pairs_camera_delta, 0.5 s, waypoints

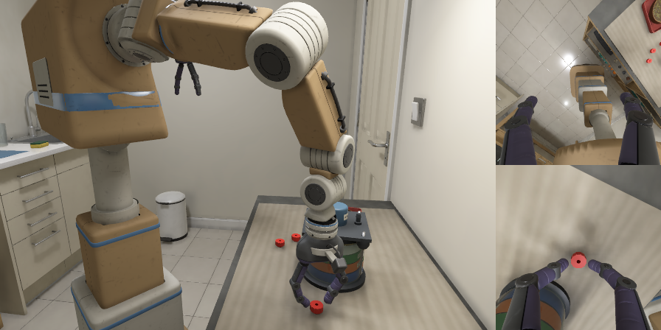R 140 271 628, 1 96 26, -99 5 -16, 30, tips 0 -24 146, 0 23 147. L -215 -261 1095, 1 97 25, 65 18 -73, 126, tips 0 75 146, 0 -74 147. Base. Camera 467, -2 -97 -25

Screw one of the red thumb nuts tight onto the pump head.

R: position x=+0 y=+13 z=+4 rotation rx=+0.0 ry=+0.0 rz=-0.1 grip=-24 thumb thumb_x=+0 thumb_y=+9 thumb_z=+0 index index_x=+0 index_y=-9 index_z=+0 | L: position x=+0 y=+0 z=+0 | base forward=+0 left=+0 turn_left=+0.0
